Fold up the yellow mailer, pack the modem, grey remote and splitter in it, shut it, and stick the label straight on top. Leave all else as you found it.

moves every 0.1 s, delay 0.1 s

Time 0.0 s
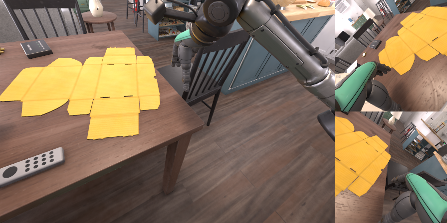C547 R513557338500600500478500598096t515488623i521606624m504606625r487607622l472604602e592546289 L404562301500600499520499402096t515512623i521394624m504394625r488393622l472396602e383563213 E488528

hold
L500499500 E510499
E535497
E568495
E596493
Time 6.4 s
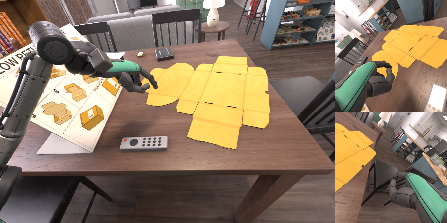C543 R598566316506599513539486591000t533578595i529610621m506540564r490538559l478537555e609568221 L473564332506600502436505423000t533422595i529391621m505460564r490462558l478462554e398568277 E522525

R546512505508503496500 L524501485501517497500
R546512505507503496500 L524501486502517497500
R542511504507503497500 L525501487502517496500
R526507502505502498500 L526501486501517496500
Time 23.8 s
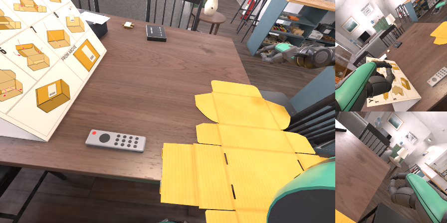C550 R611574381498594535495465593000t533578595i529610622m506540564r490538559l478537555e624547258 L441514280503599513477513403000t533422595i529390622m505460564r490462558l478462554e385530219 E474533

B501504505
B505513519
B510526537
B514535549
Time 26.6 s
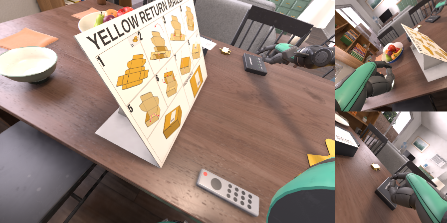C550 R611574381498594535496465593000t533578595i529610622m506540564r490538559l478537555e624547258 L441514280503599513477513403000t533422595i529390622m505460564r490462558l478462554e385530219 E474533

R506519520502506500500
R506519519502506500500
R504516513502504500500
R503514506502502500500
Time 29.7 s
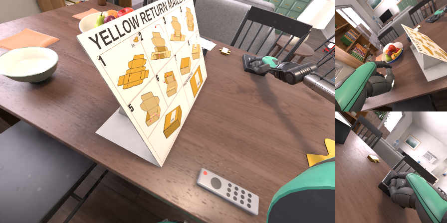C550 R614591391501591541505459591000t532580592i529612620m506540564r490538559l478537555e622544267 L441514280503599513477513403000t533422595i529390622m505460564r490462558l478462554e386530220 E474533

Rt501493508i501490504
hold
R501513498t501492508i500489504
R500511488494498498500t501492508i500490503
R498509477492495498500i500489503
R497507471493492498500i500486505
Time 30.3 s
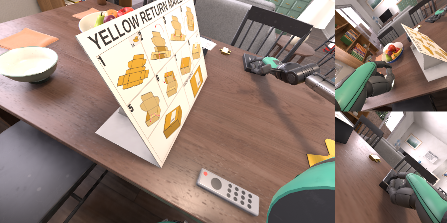C550 R614591389501592540504460592000t533576596i529614620m506540564r490538559l478537555e623545265 L441514280503599513477513403000t533422595i529390622m505460564r490462558l478462554e385530219 E474533

R496507468494491498500t500497504i500485505
R496509468494491498500i500484505
R496510469495491499500t499499502i500484505
R496510468495491499500t499499501i500483506
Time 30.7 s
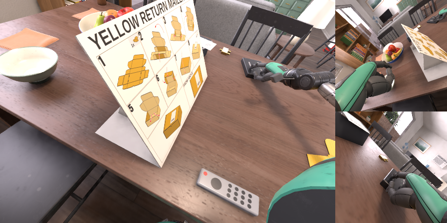C550 R612590375498593536491464593000t533574599i529615619m506540564r490538559l478537555e624550254 L441514280503599513477513403000t533422595i529390622m505460564r490462558l478462554e385530219 E474533

R496510468495491499500t499500500
R496510468495491499500t500501499i499481506
R495510469495490498500t500501499
R495510469494490498500t500503497i499479507
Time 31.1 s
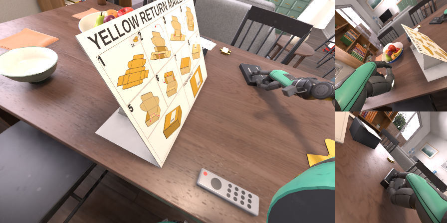C550 R609590362494594535480465591000t533574598i529616619m506540564r490538559l478537555e624554242 L441514280503599513477513403000t533422595i529390622m505460564r490462558l478462554e385530219 E474533

R495510468494490499500t500503497i500478507
R495510468494490499500t500503497
R494510468494490498500i501477507
R494510469494490498500i501476507
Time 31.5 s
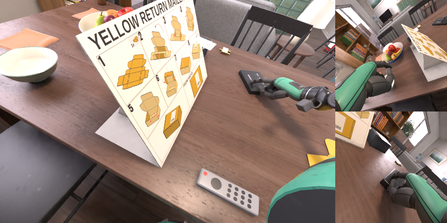C550 R607590350490594532468466589000t532578595i528616619m506540564r490538559l478537555e622557232 L441514280503599513477513403000t533422595i529390622m505460564r490462558l478462554e385530219 E474533

R494510469494489498500i501475507
R494510468494489498500i501474507
R494510468494489497500i501473507
R494509469494489497500i501472507
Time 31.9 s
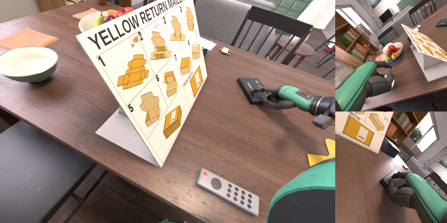C550 R604590339486594530458467584000t532578595i528615619m506540564r490538559l478537555e619560223 L441514280503599513477513403000t533422595i529390622m505460564r490462558l478462554e385530219 E474533

R493509469494489497500i501472507
R493510469494489497500i501472507
R493509469494489497500i501471507
R493509469494489497500
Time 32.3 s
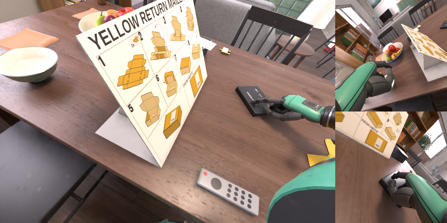C550 R601589325483595526445469577000t532578595i528613620m506540564r490538559l478537555e616562215 L441514280503599513477513403000t533422595i529390622m505460564r490462558l478462554e385530219 E474533

R493509469494489497500i500470506
R493509469494489496500
R493508469494489496500i501471506
R492508469494489496500
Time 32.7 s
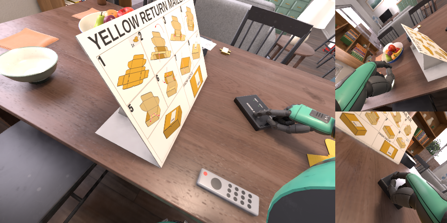C550 R598588314480595523436470571000t532578595i528610621m506540564r490538559l478537555e612562208 L441514280503599513477513403000t533422595i529390622m505460564r490462558l478462554e385530219 E474533

R492508469495488496500
R492508469495488496500
R492508471495489495500
R496509481495493495500i501476504
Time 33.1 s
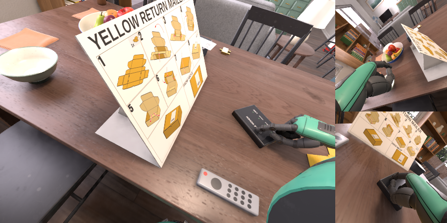C550 R594588301477596518427471562000t532578595i528607622m506540564r490538559l478537555e608562201 L441514280503599513477513403000t533422595i529390622m505460564r490462558l478462554e385530219 E474533

R499509492496496496500
Ri501477504
Ri501478504
R500507498i501479504
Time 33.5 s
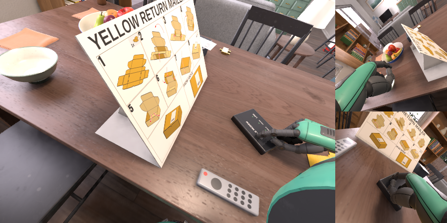C550 R593587297477596515424472558000t532578595i529607622m506540564r490538559l478537555e607561199 L441514280503599513477513403000t533422595i529390622m505460564r490462558l478462554e385530219 E474533

R500496499
R500484503497499495500i502480504
R502482518498503495500i500486502
R503485534499508496500i501501500e522487523
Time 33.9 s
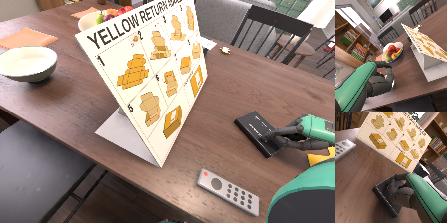C550 R593583298480597513423476559000t532578595i530589626m506540564r490538559l478537555e608559200 L441514280503599513477513403000t533422595i529390622m505460564r490462558l478462554e385530219 E474533

R503489543500511496500i501516497
R503492547500512496500i499519496
R503494548501513497500i498515496
R503495548501513497500i498508498
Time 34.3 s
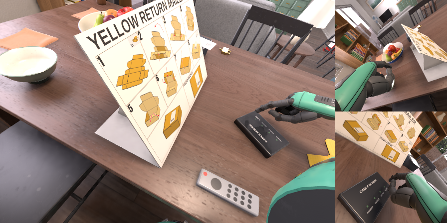C550 R595579317487598515432480571000t532578595i530605623m506540564r490538559l478537555e618555212 L441514280503599513477513403000t533422595i529390622m505460564r490462558l478462554e385530219 E474533

R501496548502512497500e515487535
R499498549503511498500e513486535
R497500548504511499500e510487534
R496501548504510499500
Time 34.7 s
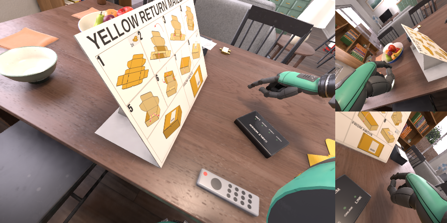C550 R595577338493598518445481581000t532578595i529610622m506540564r490538559l478537555e624549227 L441513280503599513477513403000t533422595i529390622m505460564r490462558l478462554e385530219 E474533

R495502548504509500500
R494502548505509500500
R494503547506509500500
R494503547506509500500e498486537
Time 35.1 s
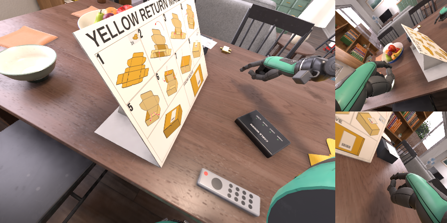C550 R593578359496597524456476587000t532578595i529610622m506540564r490538559l478537555e626544244 L441513280503599513477513404000t533422595i529390622m505460564r490462558l478462554e385529219 E474533

R494504548505509500500e496482539
R493503548505509500500
R493505547505509499500
R494503545505508500500
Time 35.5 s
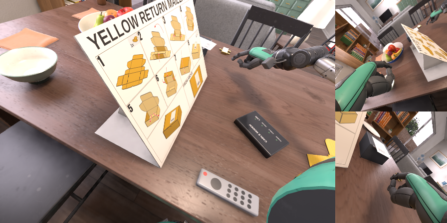C550 R590580380499595531468471590000t532578595i529610622m506540564r490538559l478537555e624538261 L441514280503599513477513403000t533422595i529390622m505460564r490462558l478462554e385530219 E474533

R497501528503505500500
hold
R501499500
hold
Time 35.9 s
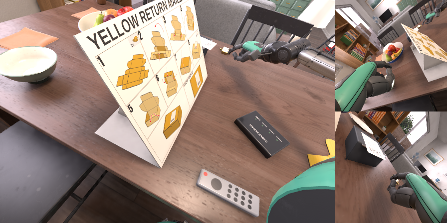C550 R589581390501594534473468591000t532578595i529610622m506540564r490538559l478537555e621534272 L441514280503599513477513403000t533422595i529390622m505460564r490462558l478462554e385530219 E474533

hold
R501500500
hold
Re500507499 Le500501500
R501500500
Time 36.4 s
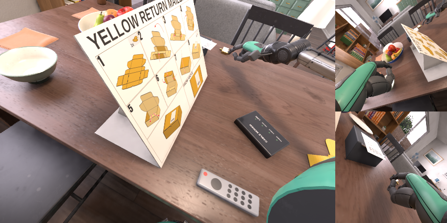C550 R589581390501594534473468591000t532578595i529610622m506540564r490538559l478537555e621534272 L441514280503599513477513403000t533422595i529390622m505460564r490462558l478462554e385530219 E474533

Re499509498
R501500499
Re499512498
R501500499e499515497
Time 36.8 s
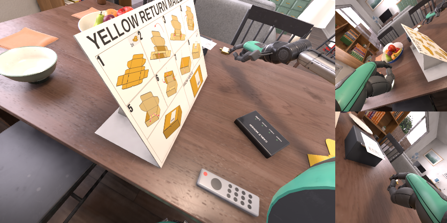C550 R589581390501594534473467591000t532578595i529610622m506540564r490538559l478537555e621537271 L441514280503599513477513403000t533422595i529390622m505460564r490462558l478462554e385530219 E474533

Re498516498
R501500500500501500500e497517499
Re496520499
Re494524499
